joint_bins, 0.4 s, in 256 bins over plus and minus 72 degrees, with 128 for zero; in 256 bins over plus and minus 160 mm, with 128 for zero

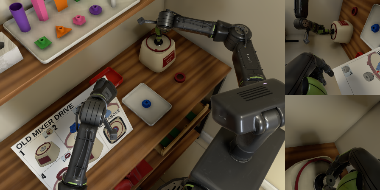R joints 92 54 -88 81 54 -88 82, 589 -425 166, 1 1 -100, 57 -82 -1, 17, tips 17 31 124, 24 62 125, 6 63 124, -10 41 63, -21 40 56. L joints 82 40 -56 110 81 -66 -43, 516 62 305, 68 -8 -72, 11 99 0, 31, tips 15 -15 124, 15 -78 125, 6 -44 74, -10 -40 66, -21 -39 60. Torso joints 436. Base. Camera 65 409 1144, 33 -44 -84, -79 -61 1

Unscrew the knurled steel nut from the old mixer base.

122 144 137 128 158 170 40 4 128 129 128 128 126 128 129 126 128 128 129 126 127 128 126 128 128 128 128 128 128 128 83 128 128 128 128 128 128 128 128 128 128 128 128 128 128 128 128 128 128 128
